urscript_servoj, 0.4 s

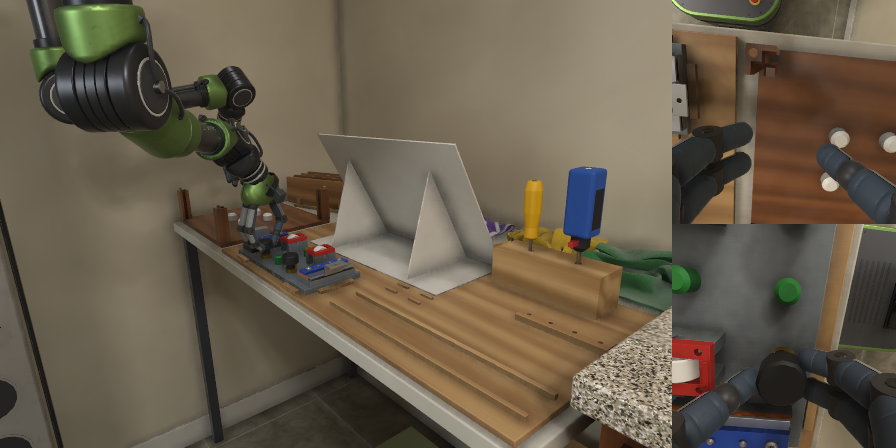R joints -47 -3 82 -29 -49 -131, 386 47 59, -1 0 -100, -98 -20 1, 25, tips 0 -24 145, 12 18 146, -12 18 146. L joints -1 -6 103 -40 -97 -94, 426 283 166, 0 0 -100, 0 100 0, 44, tips 0 31 146, 12 -30 146, -12 -30 147. Torso joints 837. Base. Camera -18 -831 366, 54 79 -28, 82 -57 -5
servoj([-0.8177, -0.0525, 1.4397, -0.5031, -0.8622, -2.2943]) # right
rq_move(205) # right
set_thumb([0.000, -0.024, 0.145]) # right
set_index([0.012, 0.018, 0.146]) # right
set_middle([-0.012, 0.018, 0.146]) # right
servoj([-0.0234, -0.1003, 1.8042, -0.7001, -1.6900, -1.6355]) # left
rq_move(166) # left
set_thumb([0.000, 0.031, 0.146]) # left
set_index([0.012, -0.030, 0.146]) # left
set_middle([-0.012, -0.030, 0.147]) # left
set_torso([0.837])
set_base([0.000, 0.000, 0.0000])

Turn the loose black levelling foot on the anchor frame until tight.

servoj([-0.8922, 0.1164, 1.2446, -0.6930, -1.4820, -1.3522]) # right
rq_move(235) # right
set_thumb([0.000, -0.008, 0.140]) # right
set_index([0.012, 0.007, 0.142]) # right
set_middle([-0.012, 0.006, 0.142]) # right
servoj([-0.0236, -0.1011, 1.8052, -0.7001, -1.6900, -1.6352]) # left
set_thumb([0.000, 0.032, 0.146]) # left
set_index([0.012, -0.029, 0.146]) # left
